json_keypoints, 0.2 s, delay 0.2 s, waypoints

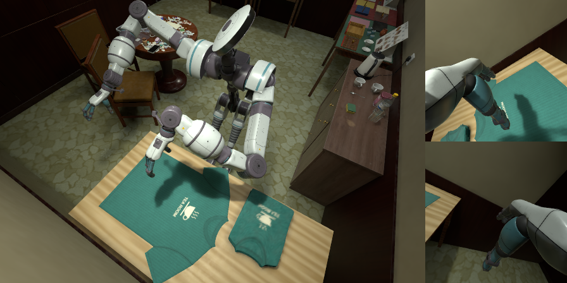R 580 -641 1031, 31 -4 -95, 92 -24 31, 119, tips 21 -14 152, 30 130 154, 6 130 155. L 700 -40 1170, 0 0 -100, -100 0 0, 119, tips 22 14 152, 30 -130 154, 6 -130 154. Base. Camera 985 370 2012, -51 -24 -83, -49 87 5
{"right": {"points": [542.4, -636.3, 1145.2, 515.6, -624.6, 1009.7, 643.6, -657.4, 1052.8], "thumb": [21.3, -13.6, 151.9], "index": [29.9, 129.6, 153.6], "middle": [5.8, 130.3, 154.5]}, "left": {"points": [700.0, -39.9, 1290.4, 630.3, -39.6, 1170.5, 769.3, -39.7, 1170.3], "thumb": [21.6, 13.5, 151.9], "index": [29.9, -129.7, 153.6], "middle": [5.8, -130.2, 154.5]}, "base": [0.0, 0.0, 0.000]}

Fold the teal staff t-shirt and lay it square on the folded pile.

{"right": {"points": [599.3, -622.0, 1106.5, 573.3, -609.1, 970.9, 699.9, -646.7, 1014.3], "thumb": [21.2, -13.5, 151.9]}, "left": {"points": [700.0, -39.5, 1290.8, 630.5, -39.5, 1170.8, 769.5, -39.5, 1170.8]}, "base": [0.0, -0.2, 0.000]}
